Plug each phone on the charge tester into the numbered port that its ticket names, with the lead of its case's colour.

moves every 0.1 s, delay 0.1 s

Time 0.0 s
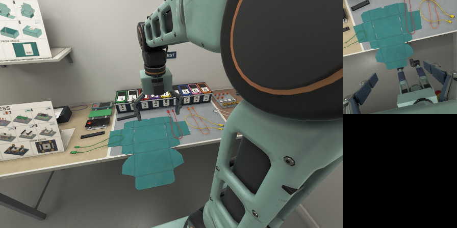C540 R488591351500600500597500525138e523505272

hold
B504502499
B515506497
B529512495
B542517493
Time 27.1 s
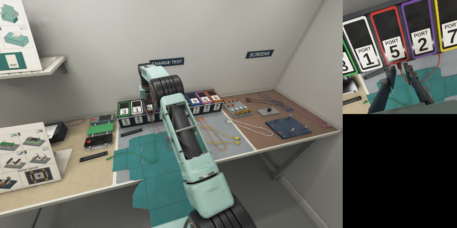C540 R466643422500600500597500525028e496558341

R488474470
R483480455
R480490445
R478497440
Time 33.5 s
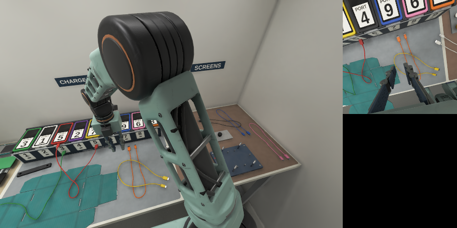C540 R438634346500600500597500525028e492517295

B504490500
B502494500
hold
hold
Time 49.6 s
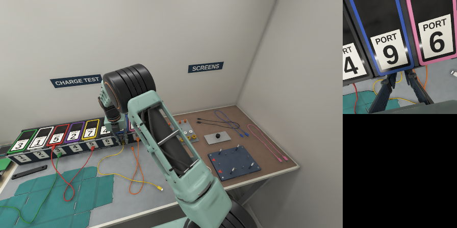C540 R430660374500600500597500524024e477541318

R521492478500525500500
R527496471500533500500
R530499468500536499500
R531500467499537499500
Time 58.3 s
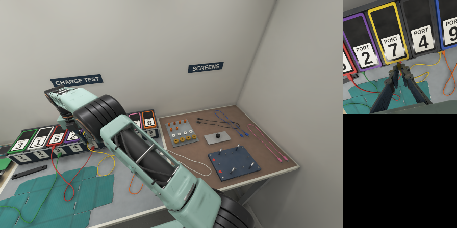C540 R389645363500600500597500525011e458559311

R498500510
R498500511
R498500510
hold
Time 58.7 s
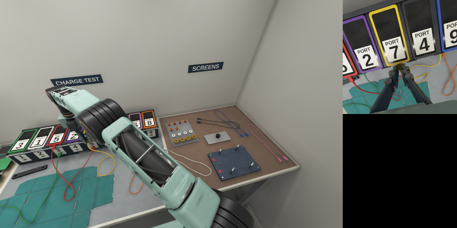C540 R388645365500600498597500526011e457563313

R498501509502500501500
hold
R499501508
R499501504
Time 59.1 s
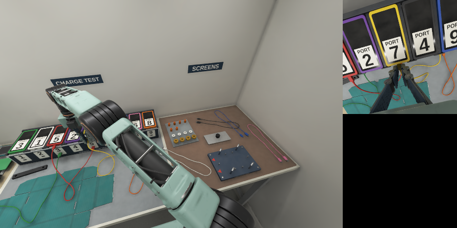C540 R388645365501600498597500526011e457564314

R500501500502500501513
R501501499
hold
hold
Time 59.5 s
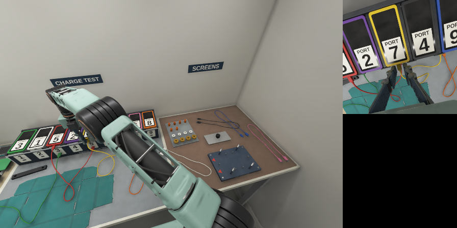C540 R389646364500600500597500526024e458561312

R500498500
R502492501500501500500
R507486501500503500500
R524486504500509500500
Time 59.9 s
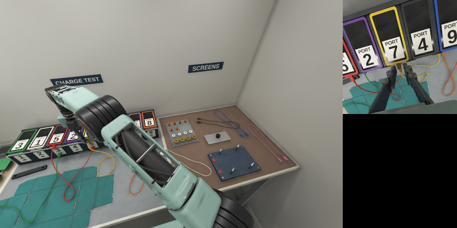C540 R390643364500600500597500525024e458559312

R541488506500515500500
R555492508500519500500
R559496508500521499500
R561499509499522499500
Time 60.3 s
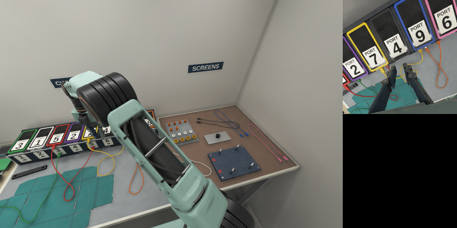C540 R408639368499600500600501502024e467544310

R562500509499523499500
R562500509499522499500
R562500509500522499500
R562500509500522499500
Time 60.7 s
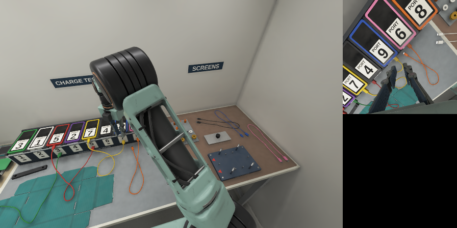C540 R435639372499600500595500468024e479531308

R562500509500522499500
R562500509499523499500
R562500509499523499500
R561500509500522499500
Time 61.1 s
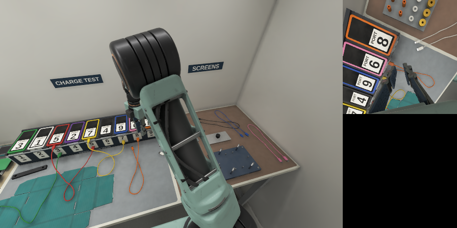C540 R462639376499600500578500438024e490524306

R560500509500522500500
R561500508500522499500
R562500509500522499500
R561500509500522499500
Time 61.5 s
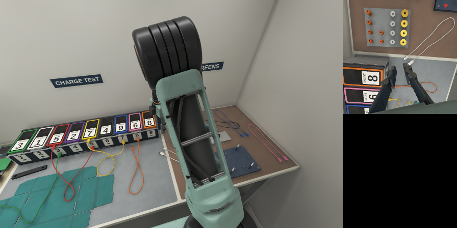C540 R489639380500600500553500415024e498520307

R563500509500522499500
R561500509500522500500e512503510
R562500509500523500500
R561500509500522499500
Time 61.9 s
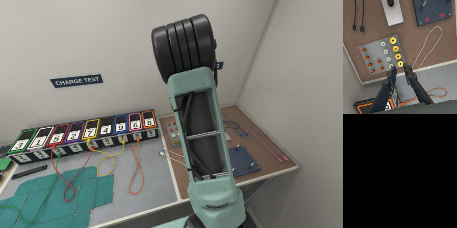C540 R516639384499600500522500402024e505520311

R561500509500522499500
R561500509500522499500
R562501510500522499500
R561501509500522500500
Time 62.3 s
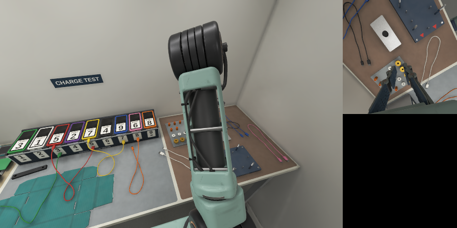C540 R543639388500600500488500401024e512523318

R562500509500523500500
R562500509500522499500
R562500509501522499500
R562500509501522499500
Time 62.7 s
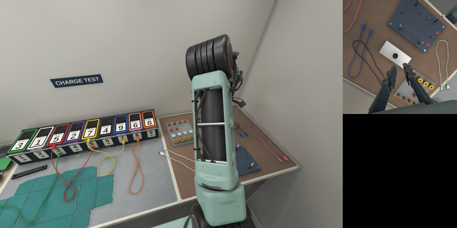C540 R570639392500600499456499410024e522530327

R562500509501523500500
R561501509500522500500
R561502509500522499500
R559508509501521499500
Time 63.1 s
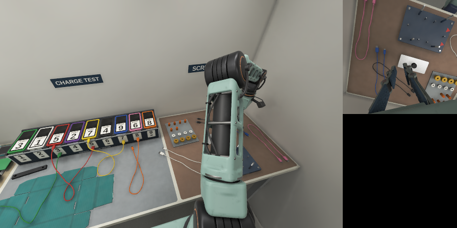C540 R597639396499600499428499430024e536541336

R553516508501519499500
R537528505501513499500
R520537503501507499500
R507533502501503499500
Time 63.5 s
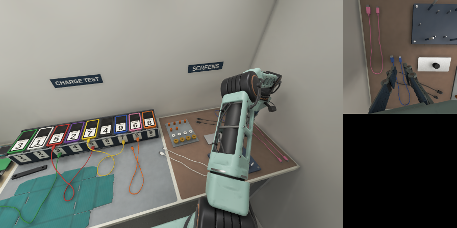C540 R616648399499600499414499450024e552556341

R501525501
R499512501
R499504500
hold
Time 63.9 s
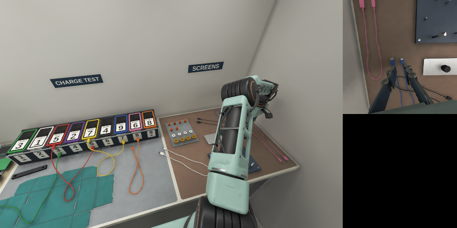C540 R618657399500600500413500451024e555562343

hold
R498504500500501500500
R496511500500503500500
R494520500500504500500
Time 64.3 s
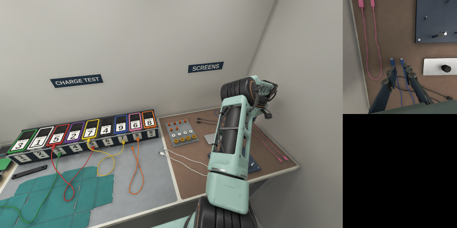C540 R617658399500600500412500452024e554562344

R493524500500505500500
R495521500
R498515500500501500500
R499508499
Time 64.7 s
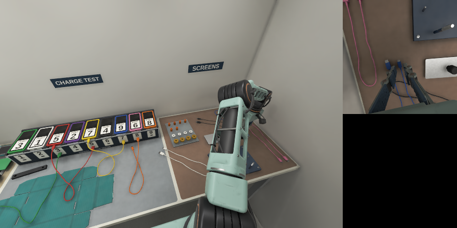C540 R615667399500600500410500457024e553565345

hold
hold
hold
hold
R500502500
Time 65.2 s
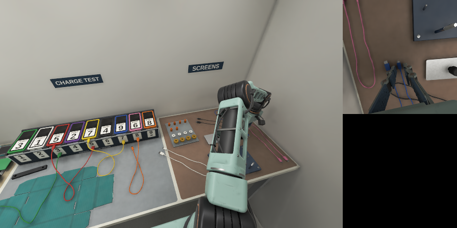C540 R614669399500600500410500457024e553566345

R500504501
R500506501
R500506500
R500506499
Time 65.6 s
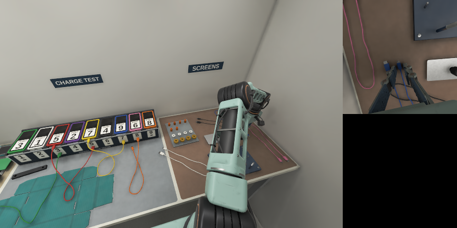C540 R614670399500600500410500457024e553567346

R500506500
R500500500
hold
hold
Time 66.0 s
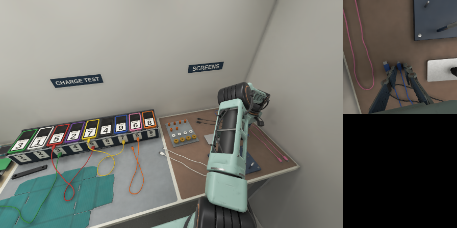C540 R614671399500600500410500457024e553567346

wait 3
R500501500500501500490
R500502500500501500476
hold
hold
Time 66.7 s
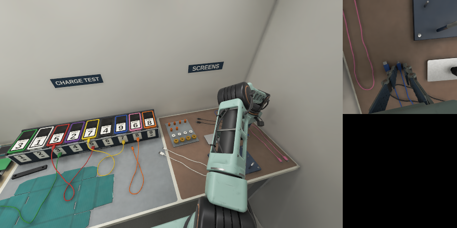C540 R615671399500600500409500458018e553567346

hold
hold
hold
R500494501
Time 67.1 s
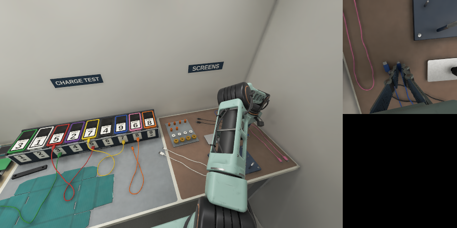C540 R614671399500600500409500458011e553567346

R500485501
R499471503
R497460507
R495451514500498500500
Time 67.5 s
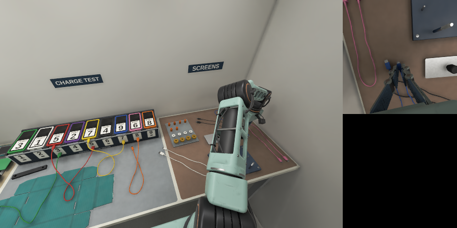C540 R614665400500600500409500458011e553564345

R492445521500496500500
R490442525501495500500
R489441527503494499500
R488441527506494496500
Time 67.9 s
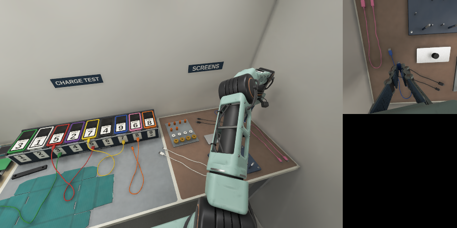C540 R611641408501600501412501453011e552558343

R487441528510494494500
R486440528512494494500
R487441526513494494500
R488442526513494493500
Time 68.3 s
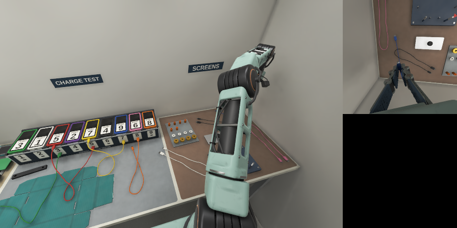C540 R605615420507599514417514446011e548549339

R488443524513494493500
R489444522512494493500
R490445519512493493500
R491447515511492492500
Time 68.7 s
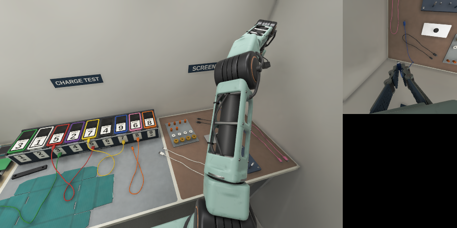C540 R600590430515593533424533443011e542540334

R492448511510491492500e488484488
R493451507508491492500
R494454504507491491500
R496456501507492492500
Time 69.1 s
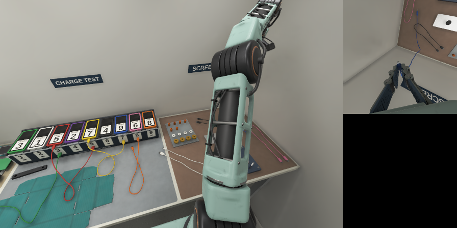C540 R596567435520585549437549440011e538533329

R497458500507494493500
R497460500507496494500
R497462499508497495500
R498464498508499496500
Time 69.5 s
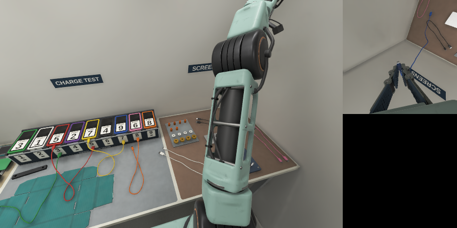C540 R595551435524578558448561440011e536527323

R499466498507500497500
R499468499507500497500
R500467498508500496500
R499467497508500496500
